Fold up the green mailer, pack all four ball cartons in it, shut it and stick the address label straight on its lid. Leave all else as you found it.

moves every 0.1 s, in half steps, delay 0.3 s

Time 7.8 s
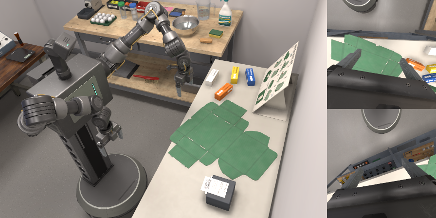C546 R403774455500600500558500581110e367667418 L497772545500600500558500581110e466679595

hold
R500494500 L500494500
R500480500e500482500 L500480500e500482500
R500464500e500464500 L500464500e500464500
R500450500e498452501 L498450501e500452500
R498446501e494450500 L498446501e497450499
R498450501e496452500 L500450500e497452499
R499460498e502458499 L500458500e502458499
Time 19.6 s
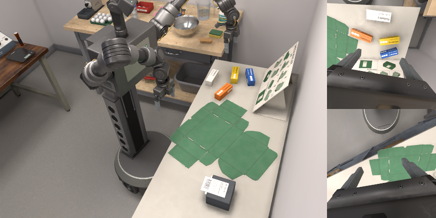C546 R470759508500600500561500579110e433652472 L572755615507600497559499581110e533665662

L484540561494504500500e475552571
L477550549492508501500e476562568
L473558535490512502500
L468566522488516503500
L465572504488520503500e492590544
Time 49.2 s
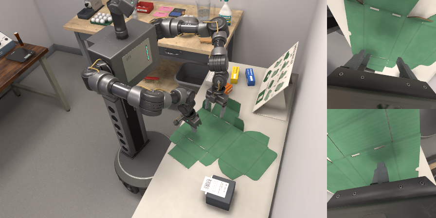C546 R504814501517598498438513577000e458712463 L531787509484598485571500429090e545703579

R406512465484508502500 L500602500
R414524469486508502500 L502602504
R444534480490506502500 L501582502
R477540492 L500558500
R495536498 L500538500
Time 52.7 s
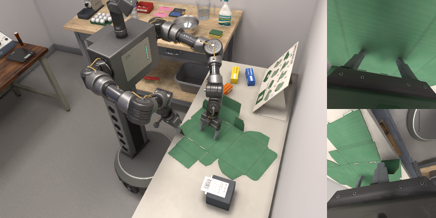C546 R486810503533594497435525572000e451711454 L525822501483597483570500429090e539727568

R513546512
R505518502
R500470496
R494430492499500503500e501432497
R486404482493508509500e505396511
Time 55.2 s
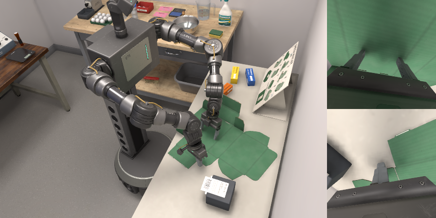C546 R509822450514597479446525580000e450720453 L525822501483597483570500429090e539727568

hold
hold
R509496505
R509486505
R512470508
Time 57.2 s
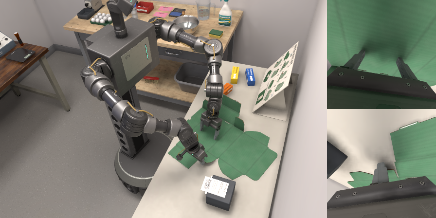C546 R513818453533594496440524577000e439720444 L525822502483597483571500429090e539727568

R579504576502500499500e569510569
R574530569506500493500e555532560
R549554547506500493500
R530562525
R515548509
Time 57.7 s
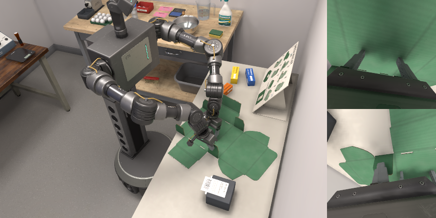C546 R528810469533594497436525572000e453716456 L525822502483597483571500429090e539727568

R507520501
R500470496
R496430491499502503500
R485404480493508509500
R469406472488514518500e502414506 L498522501
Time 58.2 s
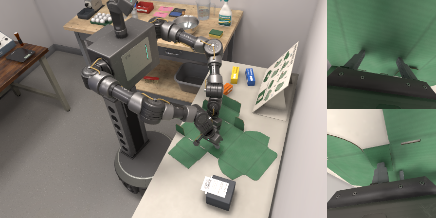C546 R535820476536593499436525573000e458725463 L525822502483597483571500429090e539727568

R437434463487518521500e487430490
R408470460490520517500e467454466
R389500457491520515500e454478452
R386514458492516512500e449486450
R388528464493508509500e446500449
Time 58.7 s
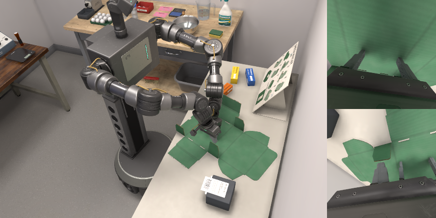C546 R528800472527596490440525576000e456709461 L525822502483597483571500429090e539727568

R392540469e445508449
R393548471496500506500e443514452
R395548470496502506500
R400554472498500505500
R411558474498500505500
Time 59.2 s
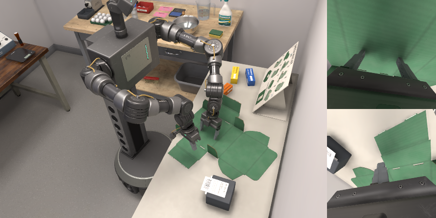C546 R500804463519596481447526580000e443706448 L525822502483597483571500429090e539727568

R444560484
R477556492
R497540497
R504526500
R512512508
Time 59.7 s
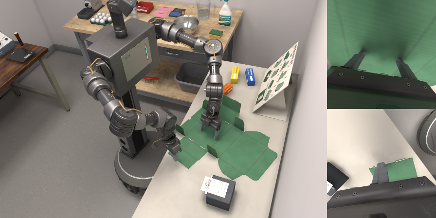C546 R477817457515597479446526580000e430714439 L525822501483597483571500429090e539727568

R517508515
R515502511
hold
hold
R509496505
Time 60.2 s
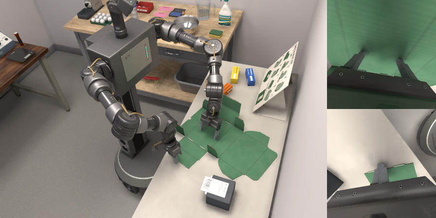C546 R478823458515597478446526580000e432719440 L525822501483597483571500429090e539727568

R511488506
R514474507
R515464511e509466505
R522458517e512464508
R526454522e515466511
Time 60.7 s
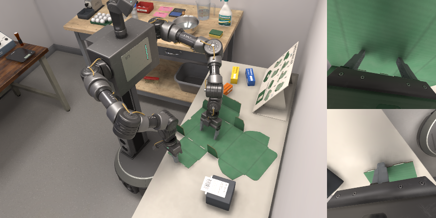C546 R478821459514597478446526580000e433718440 L525822501484597483571500429090e539727568

R534456529e519468516
R536462530
R525476520505500496500
R506492500508500492500
R480516473511500489500
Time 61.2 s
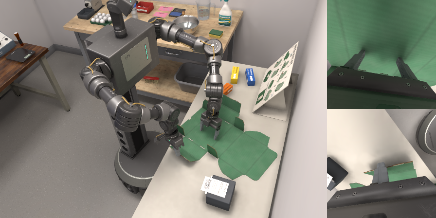C546 R482810463514596478446526580000e436710443 L525822501484597483571500429090e539727568

R463538457511498489500
R467568462513494488500
R484582476514488486500
R504560494511486485500 L498522501
R520524507509486485500e469524487
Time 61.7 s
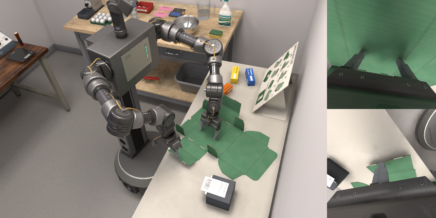C546 R479813459520597484447524581000e428711438 L525822502483597483571500429090e539728568

R528488515508488488500e487494495
R525470518510488492500
R532470530517488495500 L497522499
R542482543527484502500 L497522499
R548502547528484510500 L497522499
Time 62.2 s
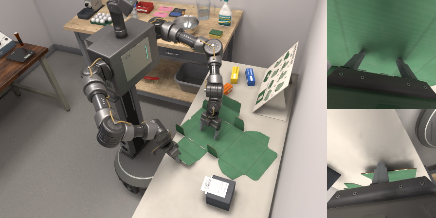C546 R480820459532595495441524577000e417720432 L525822502483597483571500429090e539727568

R545518542522484517500
R533532528508490525500
R519532516495494530500
R512528508482498531500
R508520503474500530500
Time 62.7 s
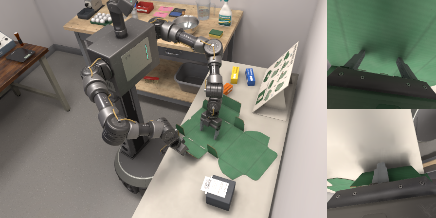C546 R489819468525595516431506572000e422720434 L525822502483597483571500429090e539727568

R509510505471500529500e597482573
R509504507473500528500e589486576
R509496505485500515500
R510490504501500497500
R511480506517500482500
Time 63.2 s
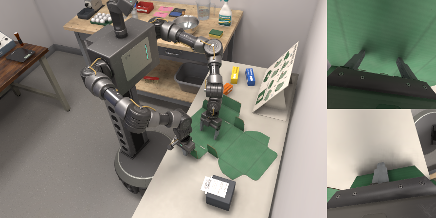C546 R491823470499600500429500570000e444719448 L525822502483597483571500429090e539727568

R513470510524500475500 L497522499
R519458516528500473500
R527452524528500473500
R541454537518500482500
R552462548e524484516
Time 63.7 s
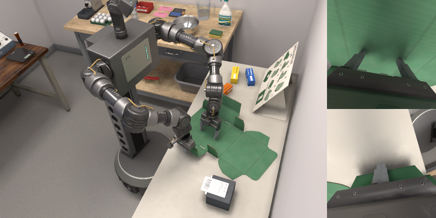C546 R492818472507599507429500570000e442717447 L525822502484597483571500429090e540728568

R560478557494500507500e576478558
R560492556485500517500e600476584 L497522499
R541500537486500514500e573488567
R515498511
R478480472
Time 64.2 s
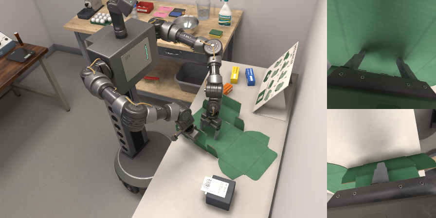C546 R503809483515598514429500570000e442713446 L525822502483597483571500429090e539727568

R455454447 L498522501
R447432440
R457422453
R485416478e469432489
R510422504e498440512
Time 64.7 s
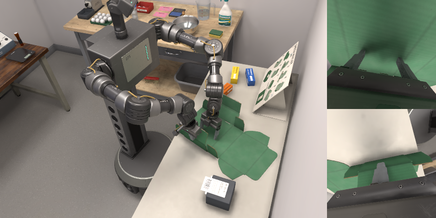C546 R500802480511599510429501571000e446708450 L525822502483597483571500429090e540728568

R517450510
hold
R503500497
hold
hold
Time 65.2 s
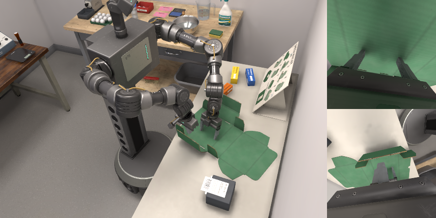C546 R498785478510599510429501570000e439695447 L525822502483597483571500429090e539728568

hold
hold
R505504496
R507504495
R505504496
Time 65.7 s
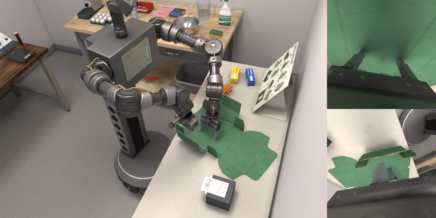C546 R498785478510599510429500570000e439694447 L525822502483597483571500429090e539727568

hold
hold
R485508532496500506540
R465512566491500510540
R456514587489500511540
R458516587489500511540
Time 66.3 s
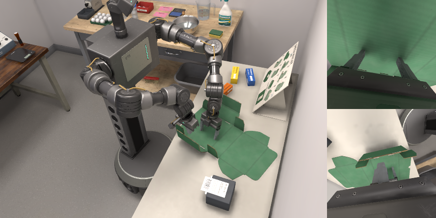C546 R498785478510599510429500570000e439695447 L525822502483597483571500429090e540727568

R461532579491500510540e551508546
R466550570494500507540e551524546
R478572552498500505540
R490590534499500503529
R499600513
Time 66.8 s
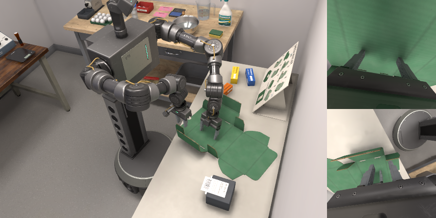C546 R488789497502600501429501570046e449695456 L525822502483597483571500429090e539727568

R503596503
R511562491
R517524484
R521494478
R519482479e497476497
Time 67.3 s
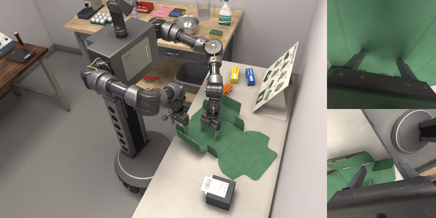C546 R485811506500600500429500571090e457711461 L525822502483597483571500429090e539727568

R524474475
R533472469
R540474462
R548476454
R557486449
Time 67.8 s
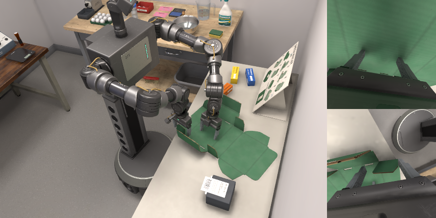C546 R489810502500600500429499570091e457710461 L525822502483597483571500429090e539727568

R560498447 L498522501
R561514449
R555524456
R537522470
hold
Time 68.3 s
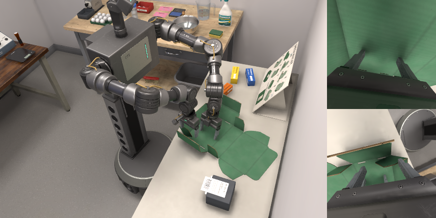C546 R499804493499600501429498570090e456706461 L525822501483597483571500429090e539727568

hold
hold
L497508499
L497490497
L493454499
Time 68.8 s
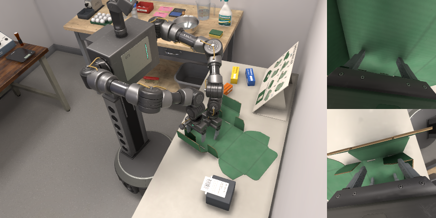C546 R506807487499600501429499570090e458709463 L525822501483597483571500429090e539727568

L493418503
L487400512
L479406522
L464434539e523452534
L451468550501500502500e518474534
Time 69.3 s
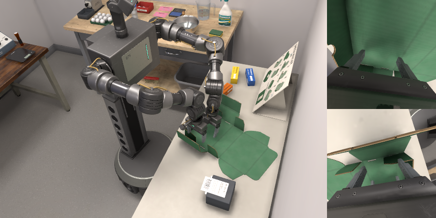C546 R507807487499600501429499571090e458709463 L524814501483597483571500429090e541722570

L455510544
L469542530
L487572512
L503584497
L511580489
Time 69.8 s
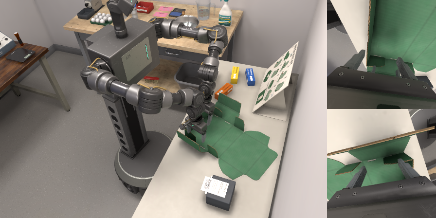C546 R507807487499600500429499571090e458709463 L515801510483597482571499429090e546713577

L513566488
L511544489
L506528493
L503520497
L502518499
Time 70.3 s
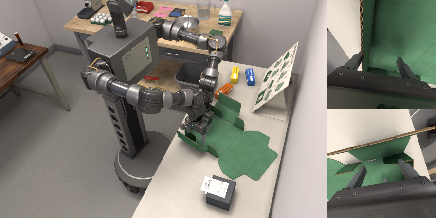C546 R507807487499600500429499570090e458709463 L515819511483597483571500429090e544726575

L502516499
L502516499
hold
hold
R502498499
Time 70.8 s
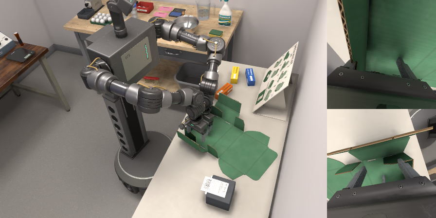C546 R507807487500600500429500571090e458709463 L515823510484597482571499429090e544729575

R505488496
R521466478e500470506
R539454458e503464512 Le495502493
R560464436e514480524
R572490423e529510540
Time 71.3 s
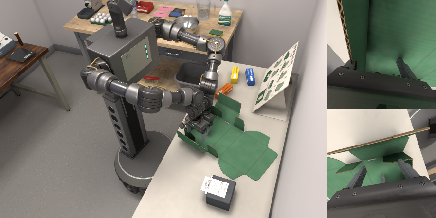C546 R507805487500600500429500570090e458708463 L515823510484597481571498429090e544729575

R575514419e538536549
R569534426e543556562
R544568454e535580553
R517590484e517584532
R493574505
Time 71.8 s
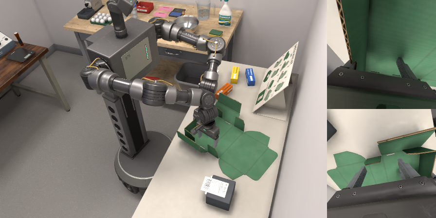C546 R522800470500600500429500571090e463706471 L515823510485597481571498430090e544728575

R486532512
R485496515
R485482515
R481476521
R475476528
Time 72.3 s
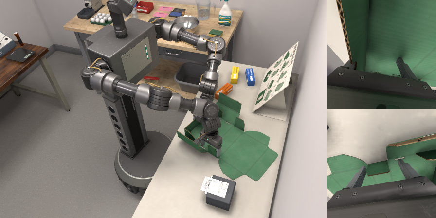C546 R524813468500600500429500571090e467720476 L515823510485597481571498430090e544728575

R467478535
R459482543
R456488546
R458498545
R461510542
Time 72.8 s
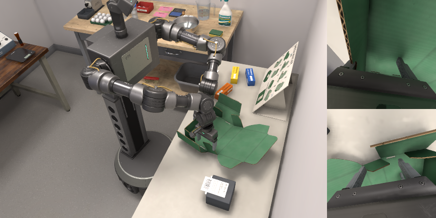C546 R518806474502600498429503571091e462713468 L515823510485597481571498430090e544728575

R465518540
R470522536
R477526529505500507482
R488526518504500505500
R497524510
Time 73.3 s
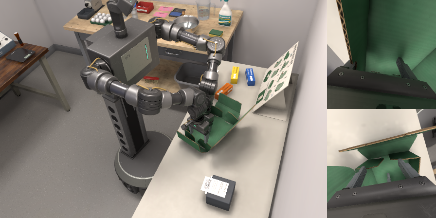C546 R509804484502600498429503571090e458710463 L515823510485597481571498429090e544728575

R504520505
R504522505
R503522503
hold
hold
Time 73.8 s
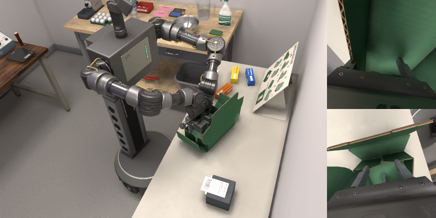C546 R508806488501600499429502571072e458712463 L515823510485597481571498429090e544728575

hold
L500506500
L500490500
L500452500
L504412498
L509392501500504500500
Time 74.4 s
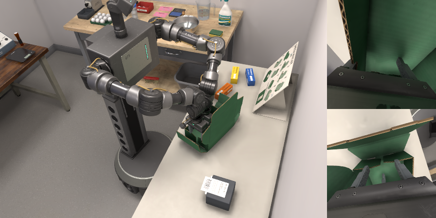C546 R508807488501600499429501571071e459712463 L515823510484597482571498429090e544728575

L518394506498508496500e509418518
L535418516494516490500
L551444524491526484475
L562468529488530481500
L566480529488532481500
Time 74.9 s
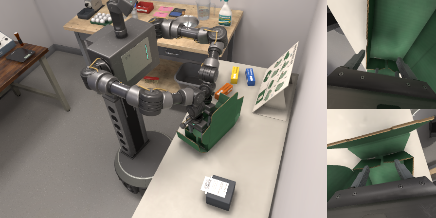C546 R508807488501600499429501571071e459712463 L517800511485597482568497427090e546715577

L563486528488530481500
L562488529487532479500
L562486529487532479500
L562486529487530479500e516480565
L563486528488530481500
